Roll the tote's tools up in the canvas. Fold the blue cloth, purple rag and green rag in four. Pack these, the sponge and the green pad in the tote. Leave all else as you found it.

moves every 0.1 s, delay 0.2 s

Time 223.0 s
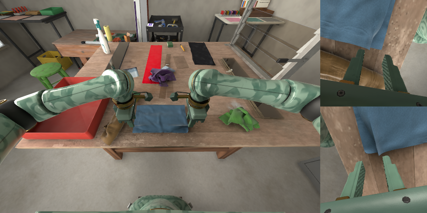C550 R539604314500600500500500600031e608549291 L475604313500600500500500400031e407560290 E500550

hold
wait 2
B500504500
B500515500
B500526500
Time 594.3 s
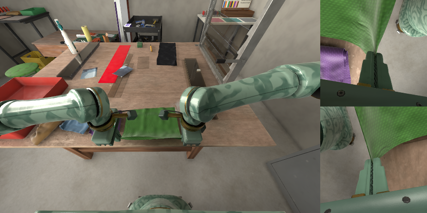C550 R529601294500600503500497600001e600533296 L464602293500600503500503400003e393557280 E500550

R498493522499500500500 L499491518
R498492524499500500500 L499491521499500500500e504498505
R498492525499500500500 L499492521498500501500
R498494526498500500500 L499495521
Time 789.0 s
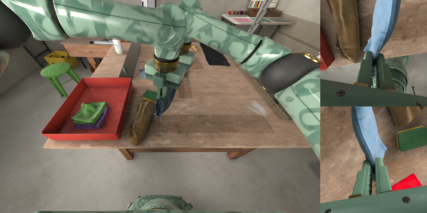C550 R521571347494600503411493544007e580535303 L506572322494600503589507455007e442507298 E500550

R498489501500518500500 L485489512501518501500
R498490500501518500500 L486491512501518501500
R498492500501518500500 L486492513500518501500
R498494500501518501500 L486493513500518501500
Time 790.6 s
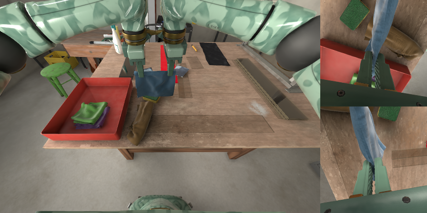C550 R516563347499600510493490599006e575519301 L486564345499600509507509401007e427519300 E500550

R500499499500502500500
hold
hold
hold
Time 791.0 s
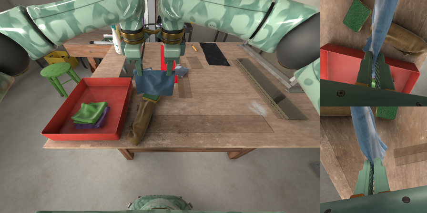C550 R515563347500599510500490599004e575517301 L485564346500599510499510401007e427521300 E500550

hold
hold
L501499499
hold
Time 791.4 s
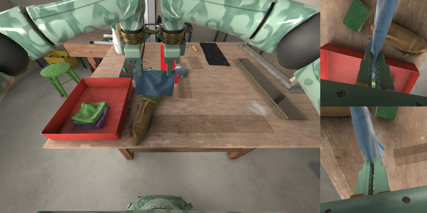C550 R515563347500599510500490599004e575517301 L485564346500599510499510401007e427521300 E500550

hold
hold
hold
B500502500
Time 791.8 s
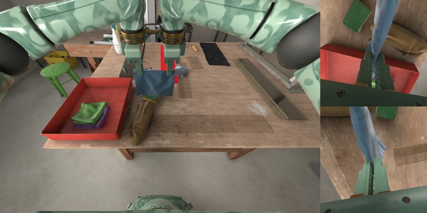C550 R515563347500599510500490599004e575517301 L485564346500599510499510401007e427521300 E500550

B500507500
B500516500
B500527500
B500536500
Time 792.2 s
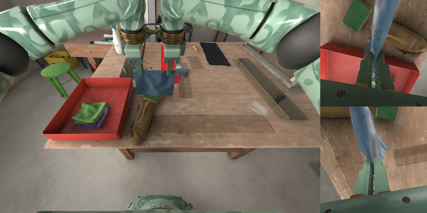C550 R515563347500599510500490599004e575517301 L485563346500599510499510401007e427521300 E500550

B500544499
B500551499
B501557499
B501562500
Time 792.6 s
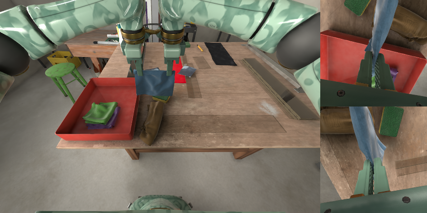C550 R515563347500599510500490599004e577517301 L485563346500599510499510401007e429521300 E500550

B500565500
B500566500
B500565499
B500564499
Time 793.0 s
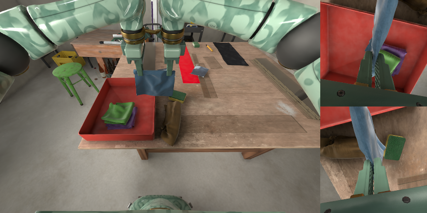C550 R515563347500599510500490599004e575517301 L485564346500599510499510401007e427521300 E500550

B500561500
B501556500
B501550500
B500542500
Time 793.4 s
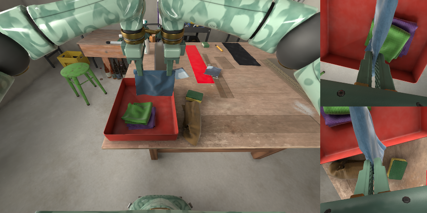C550 R515563347500599510500490599004e578517301 L485564346500599510499510401007e430521300 E500550

B500534500
B500525500
B500515500
hold
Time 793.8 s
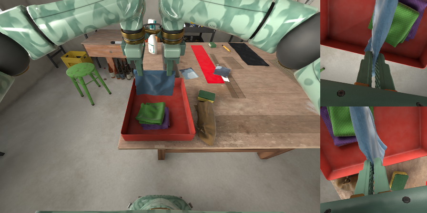C550 R515563347500599510500490599004e576517301 L485563346500599510499510401007e429521300 E500550

hold
hold
hold
hold
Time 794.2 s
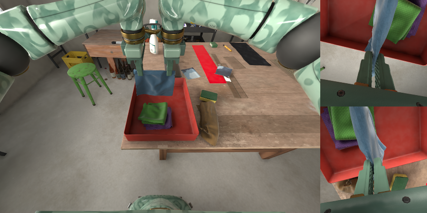C550 R515563347500599510500490599004e574517301 L485564346500599510499510401007e426521300 E500550

hold
hold
hold
hold
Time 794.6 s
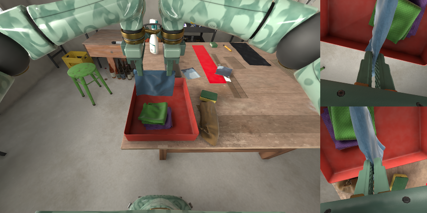C550 R515563347500599510500490599004e574517301 L485564346500599510499510401007e427521300 E500550

hold
hold
hold
hold
hold
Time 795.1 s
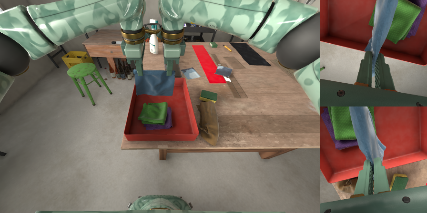C550 R515563347500599510500490599004e575517301 L485564346500599510499510401007e427521300 E500550

hold
hold
R500501505502500500500 L500501505502500500500
R499502511503500500500 L499502511503500500500
R499504519505500500500 L499504519505500500500
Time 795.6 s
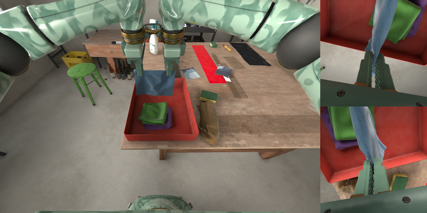C550 R515563347500599510500490599004e575517301 L485564346500599510499510401007e427521300 E500550

R498505524506500500500 L499505524506500500500
R499506526507500500500 L499506526507500500500
R499506527508500500500 L499505527508500500500
R498506527508500500495 L499505527508500500500
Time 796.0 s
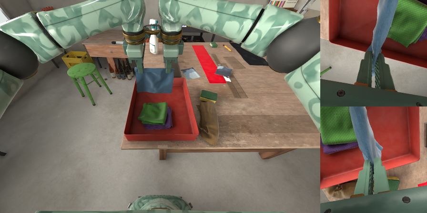C550 R515565356500599517500483599004e572520302 L485566355500599517499517401007e429524301 E500550

R498505528508500501500 L499505527508500500500
R498506528508500501500 L499506527508500500500
R499506527509500500500 L499506528508500499500
R499507526509500500500 L500507527509500499500
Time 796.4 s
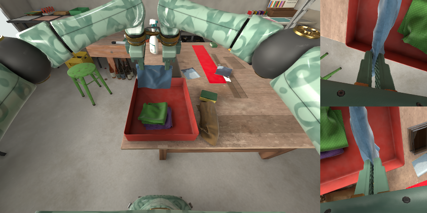C550 R514567367500596527500473596003e567524303 L484568366500596527499527404007e432527302 E500550

R499509525509500500500 L499509525509499500500
R498513523508500500500 L500513522508499500500
R499517520507500500500 L500517519506500500500
R499520516506500500500 L500520516506500500500
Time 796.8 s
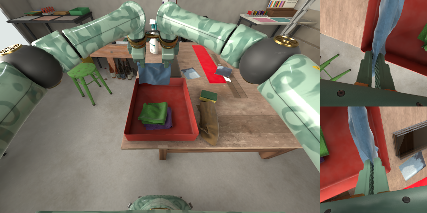C550 R514571378500593537500463593003e562528303 L484572377500593538500538407007e436531303 E500550

R500522513505500500500 L500522513506500500500
R499523511505499500500 L501523511505500500500
R500522510505500500500 L500523510504500500500
R500519508504500501500 L501519508504500500500
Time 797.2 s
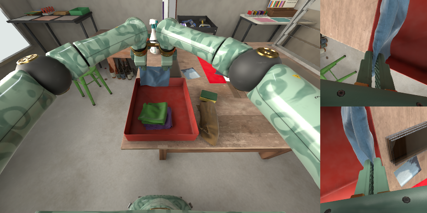C550 R514580384500590544500456590003e558533303 L484581384500590544500544410007e438537304 E500550

R500513505503500501500 L500513505503500499500
R500509501 L500508500
R500506497 L500506497501500500500
R500508494 L500508494
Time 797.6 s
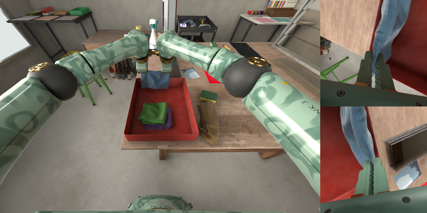C550 R514587387500588548500452588003e557538303 L484588387500588548500548412007e439542303 E500550

R500510492e509501501 L500510492
R500511491 L500511491
R500510490 L500510491
R501510490499500500500 L500510490499500500500
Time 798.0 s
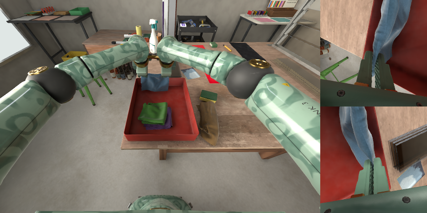C550 R514591385500587549500451587003e560540303 L484592384500587549500549413007e437544303 E500550

R501510489 L500510489
R500510489499500500500 L500510489498500500500
R500510488498500500500 L500509489
R500509489 L500509489
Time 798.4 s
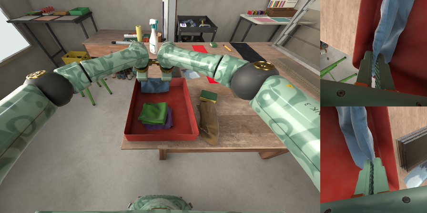C550 R514596381500588548500452588003e565541303 L484597380500588547500547412007e433547302 E500550

R500509489499500500500 L500509489499500500500e493501498
R500509489499500500500 L500510489498500499500
R500509489498500500500 L500509489498500499500
R501510489498500500500 L500510489498500500500
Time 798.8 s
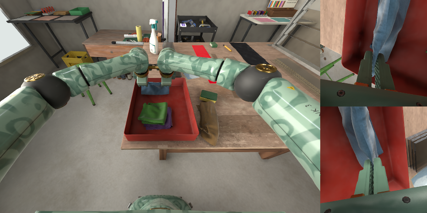C550 R514601376500589546500454589003e567543303 L484601376500589546500546411007e431548302 E500550

R500510489498500500500 L500510489498500501500
R500510489498500500500 L500510489498500500500
R500510489 L500510489498500500500
R500510489499500500500 L500510490498500500500
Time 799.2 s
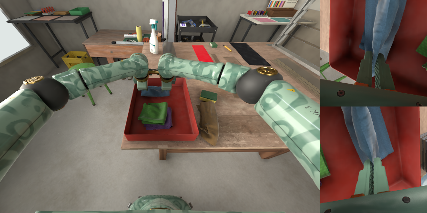C550 R514604373500590543500457590003e569544303 L484605372500590543500543410007e429550301 E500550

R500511490498500500500 L501511490498500500500
R500511490498500500500 L500511490498500500500
R500511490498500500500 L500511490498500500500
R500511491497500500500 L500511491497500500500
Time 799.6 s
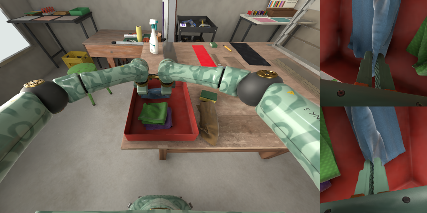C550 R514609369500591541500459591003e571546303 L484610368500591541500541409007e428552300 E500550

R500512492496500500500 L500512492497500500500
R500513492497500500500 L500513492497500500500
R500512492497500500500 L500512492497500500500
R500509493 L500509493497500500500
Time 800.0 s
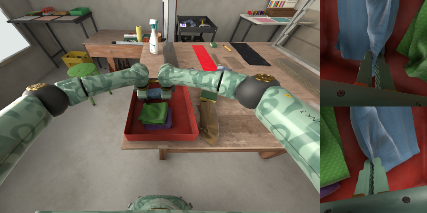C550 R514614365500593537500463593003e571549303 L484615364500593537500537407007e428554300 E500550

R500506495498500500500 L500507495
R500504497
R500501499 L500501499
hold
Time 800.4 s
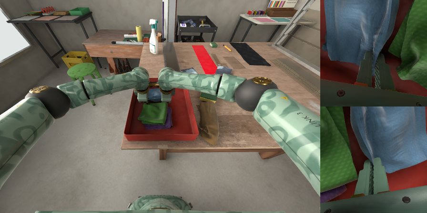C550 R514618363500594534500466594003e571551302 L484619362500594534500534406007e428556299 E500550

hold
hold
hold
L499500500
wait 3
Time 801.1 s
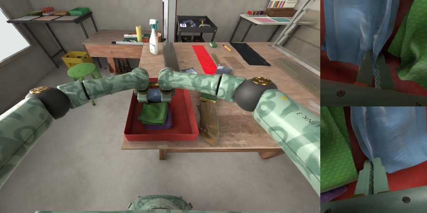C550 R514618363500594534500466594003e571551302 L483619362500594535500535406007e428556299 E500550

R500500498499500500500 L500499499499500500500
R500499497498500500500 L501498497498500500500
R501498496497500500500 L501497496497500500500
R501498496497500500510 L501497496497500500505
R501497496498500499506 L500497496498500500500
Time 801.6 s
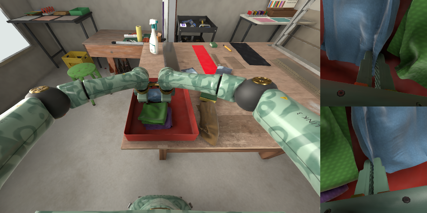C550 R514618362500595533500467595003e571551302 L484619361500594533500533406007e428556299 E500550

R500497496498500500507 L500497496498500500505
R499498495 L500497495498500500500
R500498496499500500508 L500498495498500500508
R500498495498500500500 L500498495
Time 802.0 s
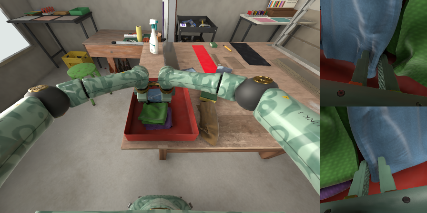C550 R514617361500596529500471596016e571550302 L484618360500596530500530404016e428555299 E500550

R500496495498500500500 L500497496499500500500
R500492496498500500500 L500492496498500500500
R500486497497500500500 L500486496497500500500
R501478495495500500500e501484502 L499478495495500500500
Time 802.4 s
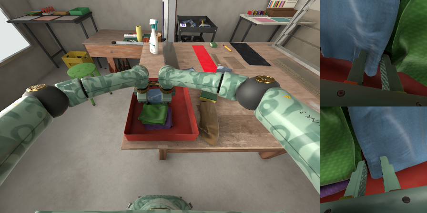C550 R514616359500596527500473596024e572550302 L484617358500596528500528404024e427555299 E500550

R503473493494500499506 L498473492494500500506
R508472492494497499500 L496471488494497500500
R511473492494494499504 L495473484493494499504
R514474492493493499500 L494474483493493499500
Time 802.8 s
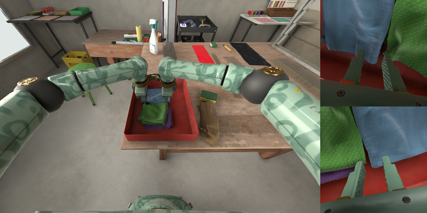C550 R515607357500598521499479598030e572544303 L483608356500598521500521402030e426550300 E500550

R516475492493493499505 L493474482493493499504
R517476491493493499500 L492474481493493499500
R518476491493492499504 L493475480493492500504
R521480492494490499500 L494480480494490500500
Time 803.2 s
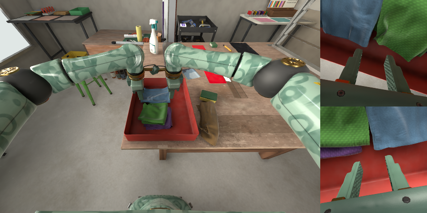C550 R521595353500599511488489599039e579537303 L480595348500599511512511401038e421541300 E500550

R524484493496488499504 L495484480495488499504
R528489494497486499500 L495488481497485499500
R529491495498484499504 L495491481498484500504
R530492495498484499500 L496493480498484500500
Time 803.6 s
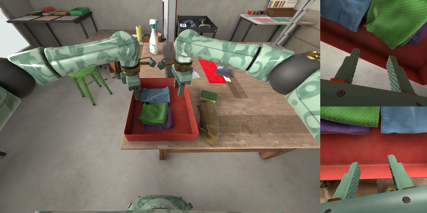C550 R529589350500600505474495596047e584534302 L478589341500600505526505403046e418536299 E500550

R530493494498484499503 L497493480498484499504
R530492494498484500500 L496492481498484499500
R530492494499484500504 L496493481498484500504
R530493495499484499500 L496492481498484500500
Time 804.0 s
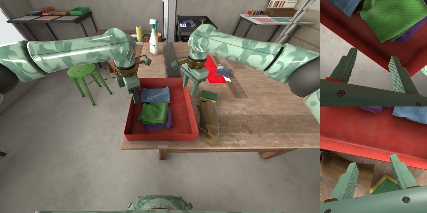C550 R544586348500600502450498586054e597534298 L476585332500600503550502413054e413529296 E500550

R529493495498484499500 L497493480498484500500
R523494496498487500500 L498494484498487500500
R518496497499491500500 L498496488499491500500
R509498498 L499498494499495500500
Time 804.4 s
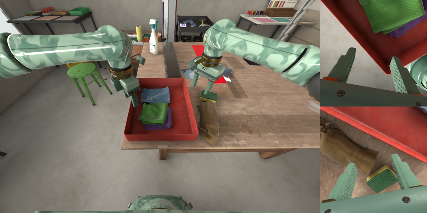C550 R555583346500600500432500573058e605535294 L475583325500600500568500426058e410525294 E500550

R503499499500498499503
hold
R500499499500500500500
R500499499 L500499499
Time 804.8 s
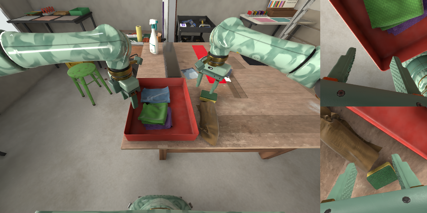C550 R558582346500600500429500570061e606535293 L475582323500600500571500430058e409524294 E500550

hold
hold
hold
B500497500
B499486500
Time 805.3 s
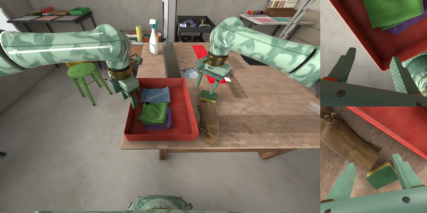C550 R558582346500600500429500570061e606535293 L475582323500600499571500429058e409524294 E500550

B499472501
B498460501
B498452501
B498450501
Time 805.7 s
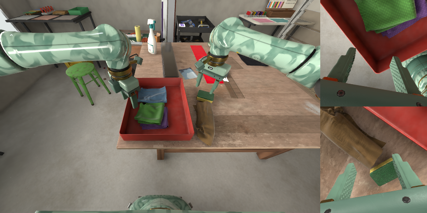C550 R558582346500600500429500570061e605535293 L475582323500600500571500429058e408524294 E500550

B498454501
B498462501
B499475501
hold
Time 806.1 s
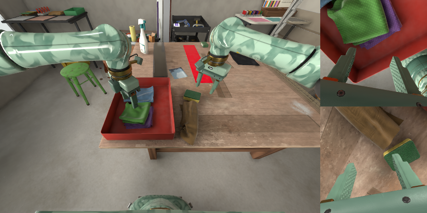C550 R557582346500600500429500570061e606535293 L475582323500600499571500429058e409524294 E500550

hold
hold
hold
hold
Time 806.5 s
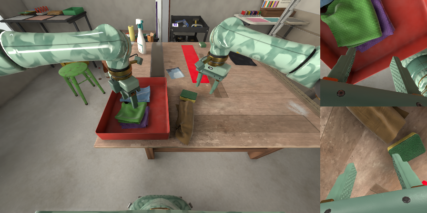C550 R558582346500600500429500570061e607535293 L475582323500600499571500429058e410524294 E500550

hold
hold
R498500499500498500500 L506500498500498500504
R497501500500496500507 L513501496500496500509
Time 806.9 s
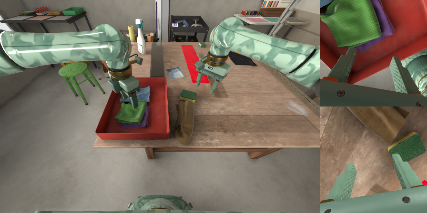C550 R558582346500600500429500570061e606535293 L475582323500600499571500429058e410524294 E500550

R494502500500493500500 L521501495500493500500
R492503500500491500505 L525502494500491500505
R492503500500490500500 L528502493500490500500
R492503500500491500505 L529502493500490499505
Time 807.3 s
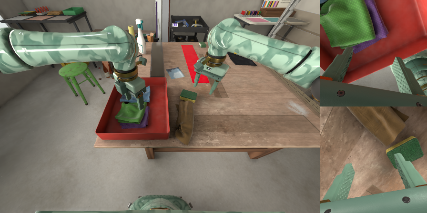C550 R555583346500600500423500564072e605536294 L482583322500600499577500436072e416522297 E500550

R491503500500491500500 L529502493501490499500
R491504501500490500504 L529503493501491500505
R492504501501490500500 L529503493500491500500
R492503500501490501505 L529502494500490499505
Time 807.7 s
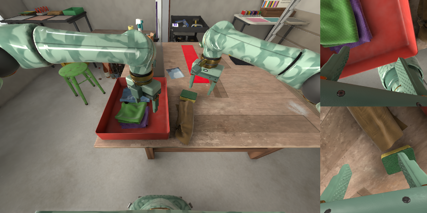C550 R552585346500600499415501552081e602538295 L495584319500600500585500448082e426520300 E500550

R492503499500490501500 L529502493500490499500
R492504499500490500505 L529503493500490500504
R492505499500491500500 L529504494500491500500
R492506498500492500504 L529506495501492499504
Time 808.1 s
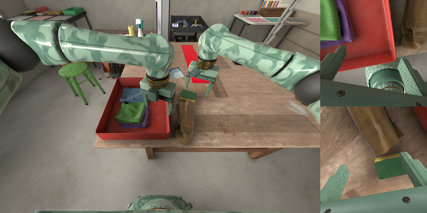C550 R549587346500600500409500541091e600539296 L505585317500600500591500459091e434519301 E500550

R493507497500494500500 L528508497501494499500
R493507496500494500503 L527510498500495499504
R493507496500494500500 L527511498500495500500
R493508496500495500504 L527511498500494500504
